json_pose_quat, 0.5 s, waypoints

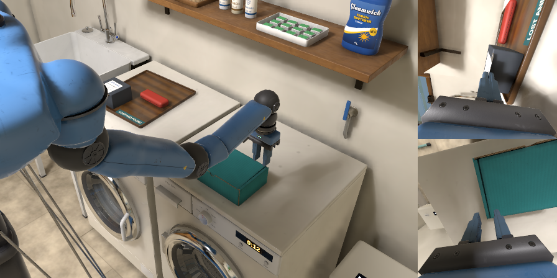R 686 -164 983, 2 0 -100, -10 100 0, 30. L 511 639 934, 99 11 -7, -7 -1 -100, 0. Base. Camera -145 -848 1887, 52 59 -61, 76 -66 1
{"right": {"position": [0.686, -0.164, 0.983], "rotation": [0.009, -0.048, 0.999, 0.000], "gripper": 0.030}, "left": {"position": [0.511, 0.639, 0.934], "rotation": [0.508, -0.545, 0.486, -0.456], "gripper": 0.000}, "base": [0.000, 0.000, 0.000]}

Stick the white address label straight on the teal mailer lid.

{"left": {"position": [0.509, 0.628, 1.008], "rotation": [0.467, -0.582, 0.519, -0.417]}}
